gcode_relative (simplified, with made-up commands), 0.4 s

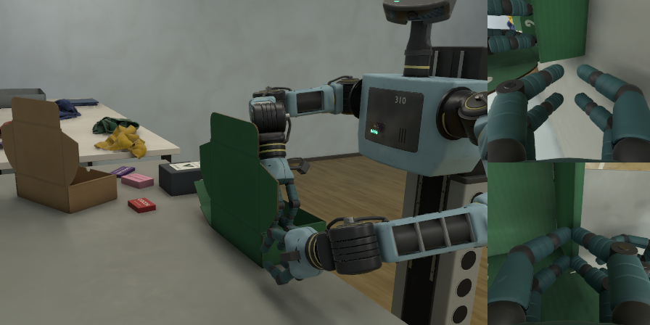R 494 117 867, 3 35 -94, -11 93 34, 0, tips 18 -4 131, 19 9 131, -19 8 130, -19 -5 131. L 543 204 841, 10 -90 -43, -3 43 -90, 13, tips 19 16 131, 19 -13 131, -19 -14 131, -19 15 131. Base. Camera 915 884 1210, -39 -89 -24, -92 40 2

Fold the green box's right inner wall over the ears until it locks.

T1 G91 G1 X-16.0 Y-61.0 Z45.5 A-4.0 B1.6 C-0.1 S23.5
T1 M100 (thumb) 0.0 -19.7 1.5
T1 M100 (index) 0.0 20.6 2.0
T1 M100 (middle) 0.0 20.3 1.9
T1 M100 (ring) 0.0 -22.7 2.1
T2 G91 G1 X-66.4 Y-26.4 Z31.7 A30.5 B-0.3 C0.8 S28.5
